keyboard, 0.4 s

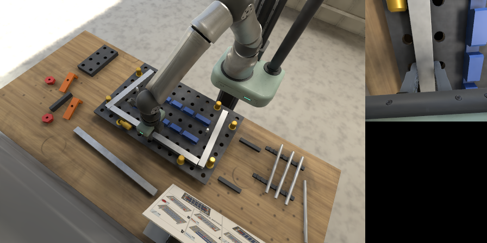R -67 752 359, 0 100 -1, 54 1 84, 25. Base. Camera 807, 6 87 49, 100 -7 0

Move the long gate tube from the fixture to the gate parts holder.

> r10 x25
